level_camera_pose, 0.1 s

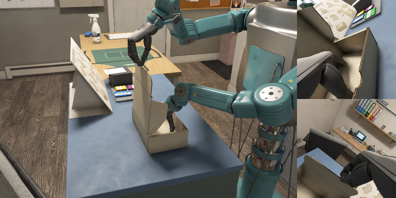R -31 286 857, 0 99 -15, -96 -5 -28, 0, tips 15 41 124, 21 51 125, 4 47 123. L 40 565 855, -2 100 0, 91 2 -42, 96, tips 15 9 122, 21 -106 124, 4 -106 125. Base. Camera 1430, 0 45 89, 100 0 0
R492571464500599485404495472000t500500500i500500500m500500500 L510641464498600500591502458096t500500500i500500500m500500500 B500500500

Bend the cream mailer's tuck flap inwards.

R495573465501599485404496472000t500503499i500497499m500503501 L511644463500600500591500459086t501498501i500499499m500505501
